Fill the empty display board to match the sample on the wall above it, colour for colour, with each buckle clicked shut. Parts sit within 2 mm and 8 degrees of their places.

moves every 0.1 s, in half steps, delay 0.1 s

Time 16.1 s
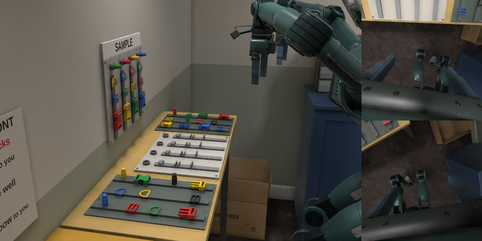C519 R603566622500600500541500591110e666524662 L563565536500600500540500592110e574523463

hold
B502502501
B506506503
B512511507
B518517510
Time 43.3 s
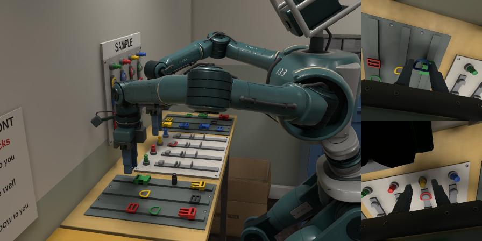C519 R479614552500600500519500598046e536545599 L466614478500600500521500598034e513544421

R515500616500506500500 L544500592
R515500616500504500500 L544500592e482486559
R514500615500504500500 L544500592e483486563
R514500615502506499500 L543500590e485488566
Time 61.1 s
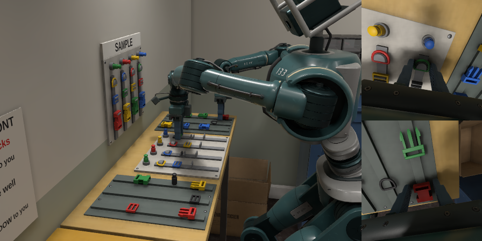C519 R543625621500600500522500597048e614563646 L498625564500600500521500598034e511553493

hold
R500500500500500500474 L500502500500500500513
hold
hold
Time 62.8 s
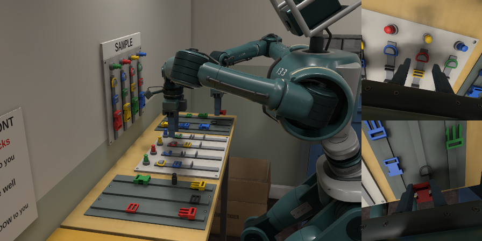C519 R536614598500600501523499597033e595551644 L493614541500600501521499598047e505544469

R468500391 L475500391e502490403
R468500391 L475500391
R468502391 L475500394
R468502391500500500500 L475500394
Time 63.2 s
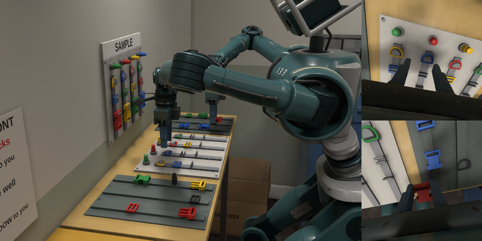C519 R530614576500600501522499597033e572542635 L487614519500600501521499598047e505542448

R468500391e407480420 L475500391
R469500393e418480414 L475500391
R468500391 L475500394
R468500394 L475500394e536504425
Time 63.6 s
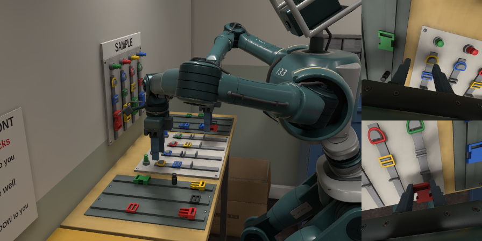C519 R523615553500600501523499597033e552538618 L482614496500600501521499598047e510544428

R466500392 L475500391
R468500391 L475498391498500501500
R468500391 L475500391
R468500391 L474500392
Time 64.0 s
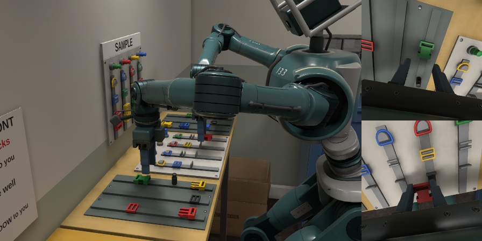C519 R516615530501600501523499597033e538538599 L477614474500600501521499598047e518546412

R470506397e471512402 L475500396
R472516406e479516408 L477502402
R476522425 L482504416
R483522448 L487504440
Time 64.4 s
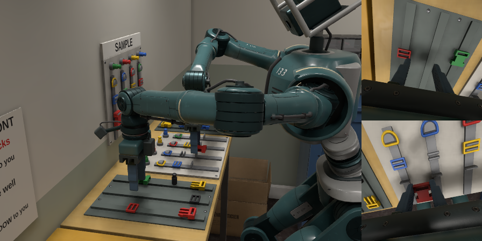C519 R510616509501600501522499597033e531541578 L472614452500600501521499598047e526550402

R488516471 L492502466
hold
R499502498
hold
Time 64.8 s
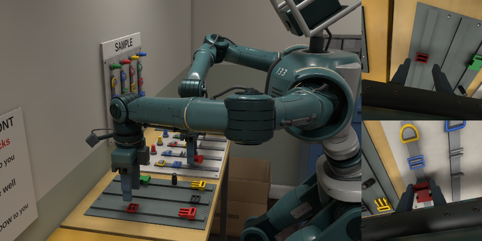C519 R508619501500600501522499597033e530545570 L470614443500600500521500598047e529551399

hold
hold
R498506501 L500524500e497500502
R497512500 L500548500e494504505
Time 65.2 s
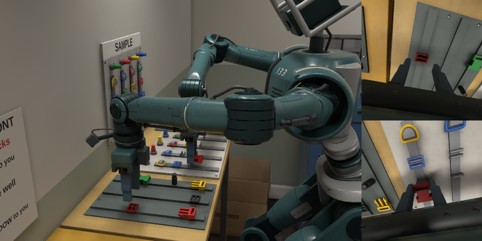C519 R508619501500600500522500597033e530545570 L470615444500600500521500598047e529551399

R499514498 L497552500
R500514500 L497540500
R500514500 L500524500
R500514500 L500514500
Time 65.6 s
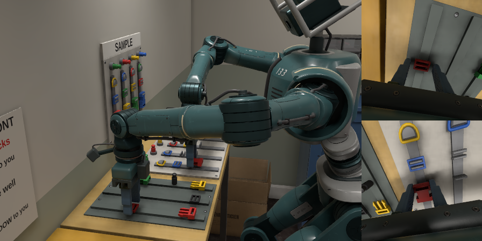C519 R507622501500600500522500597033e529546570 L470624444500600500521500598047e528553400

R500512500 L500506500
R500512500
R500508500
L500500500
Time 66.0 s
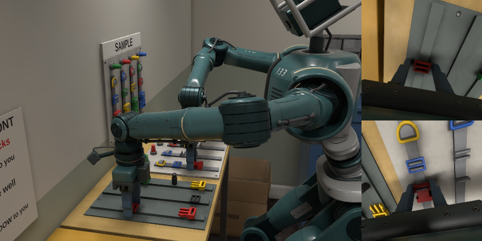C519 R507625501500600500522500597033e529548569 L470625444500600500521500598047e528553400

R500504500500500500513 L500502500500500500474
hold
L500500500
hold
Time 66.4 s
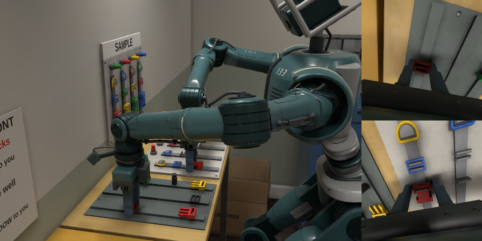C519 R507625501500600500522500597046e529548569 L470626444500600500521500598033e528554400

hold
hold
R500484500 L500484500
R500458500 L500458500
R500446513 L504446512
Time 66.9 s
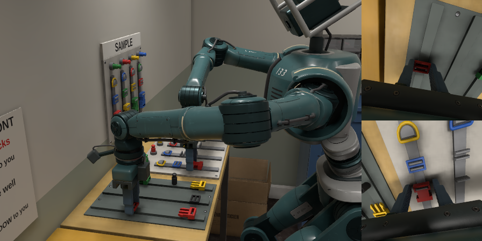C519 R507623501500600500522500597046e529547570 L470623444500600500521500598032e528553399

R501456537 L511450532
R501474567 L520466560
R501488594e518480587 L528480587
R500494610e524484595 L535492603
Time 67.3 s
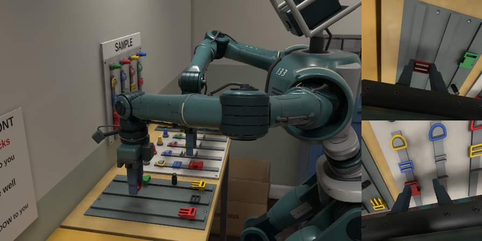C519 R507615511500600500522500597046e531542577 L473614452500600500521500598032e528550401

R500498613e530490600 L536498608
R500500613e535498596 L536500608
R500500613e543500593 L536500608e459478561
R502500612e547502589 L538500609e459478569
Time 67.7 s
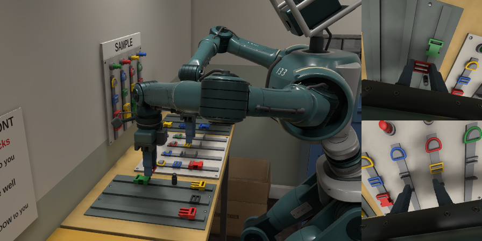C519 R508615535500600500522500597046e537540598 L480614475500600500521500598032e520546410

R502500612e551504584 L536500608e461482575
R500500613e556506581 L536500608e462488579
R500500613e559508575 L536500608e465490584
R500500613e562510569 L536500608502500499500e470490590
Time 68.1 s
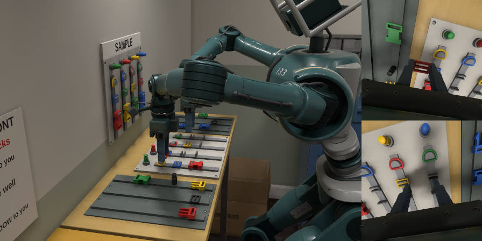C519 R508614558500600500522500597046e548541616 L488614497500600499521501598032e511542426

R500500613e564512562 L536500608e475492594
R500500613e565514556 L536500608e479494596
R500498613e563514550 L536500608e486498598
R501500614e563516543 L536500608e491500602
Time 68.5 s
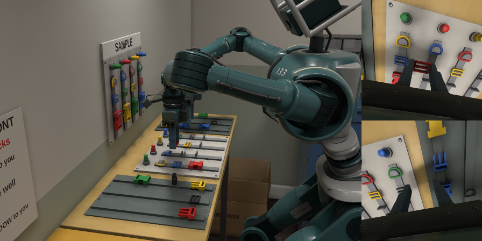C519 R508614582500600500522500597046e561544629 L495614520500600500521500598032e506540446

R500500613500500500500e558516537 L536500608e499504601
R499500611e553516530 L535500606e506506601
R500500613e549516525 L538500607e511508602
R500500610e543514520 L536508601e517514595
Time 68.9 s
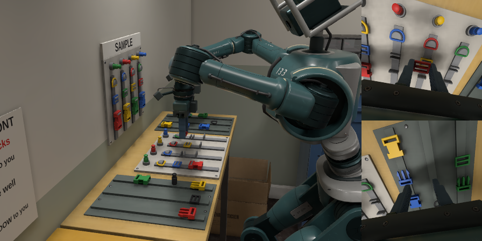C519 R508615606500600500522500597046e574547638 L503614542500600500521500598032e506541467

R500500603e534512515 L531522592e519522588
R500502583e523510510 L524532572
R500504560 L516532548
R499504536 L506522525
